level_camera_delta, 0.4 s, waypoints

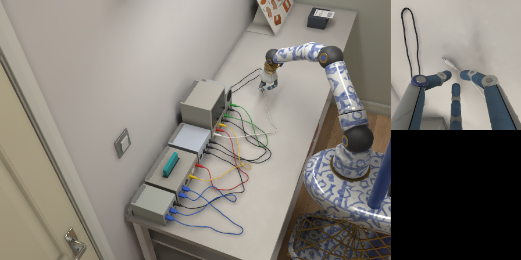R 253 1407 1679, -7 95 29, 22 30 -93, 21, tips 0 -18 146, 16 9 146, -16 10 147. Base. Camera 2287, -6 71 70, 100 8 0

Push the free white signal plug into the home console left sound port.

R493540528498509500500t500500500i500500500m500500500
